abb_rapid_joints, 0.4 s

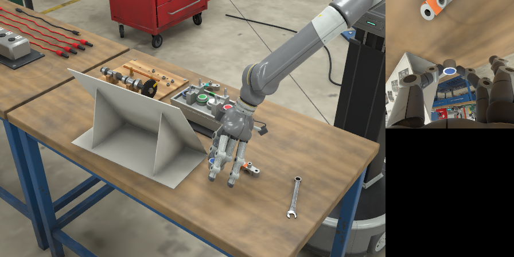R joints -35 77 -46 68 -112 -32 110, 854 93 873, 47 -13 -88, 48 87 13, 27, tips 0 -26 175, 30 97 175, 0 24 177, -30 97 175. Torso joints 869. Base. Camera 1604 943 1803, -50 -64 -58, -78 62 -1
MoveAbsJ [-35.4,77.5,-46.1,68.0,-112.4,-32.5,109.6], vmax, fine, tool0;
g_MoveTo 26.7;
Set_thumb [0.0,-26.1,175.4];
Set_index [30.3,97.4,175.0];
Set_middle [0.0,23.9,177.3];
Set_ring [-30.3,96.5,175.5];
Set_torso [869.1];
Set_base [0.0,0.0,0.0];

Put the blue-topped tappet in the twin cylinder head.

MoveAbsJ [-33.8,63.6,-31.8,89.1,-105.6,-7.6,82.5], vmax, fine, tool0;
g_MoveTo 12.0;
Set_thumb [0.0,-11.8,170.6];
Set_index [30.3,95.4,175.8];
Set_middle [0.0,2.1,169.4];
Set_ring [-30.3,95.1,175.9];
